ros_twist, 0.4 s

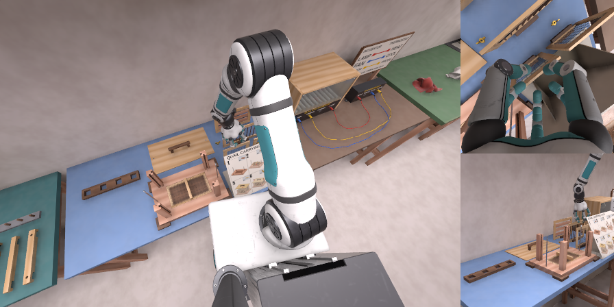R 535 34 216, 7 -30 -95, -98 -22 0, 45, tips 0 -31 147, 29 -10 147, 18 24 147, -18 25 146, -29 -10 147. Base. Camera 7 174 1004, 49 -10 -87, -19 -98 0

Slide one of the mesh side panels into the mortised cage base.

twist: {linear: {x: -0.016, y: -0.001, z: -0.059}, angular: {x: -0.01, y: 0.07, z: 0.00}}
gripper: {position: 0.045}
thumb: {thumb_x: 0.000, thumb_y: 0.000, thumb_z: 0.000}
index: {index_x: 0.000, index_y: 0.000, index_z: 0.000}
middle: {middle_x: 0.000, middle_y: 0.000, middle_z: 0.000}
ring: {ring_x: 0.000, ring_y: 0.000, ring_z: 0.000}
little: {little_x: 0.000, little_y: 0.000, little_z: 0.000}
cmd_vel: {linear: {x: 0.000, y: 0.000}, angular: {z: 0.000}}
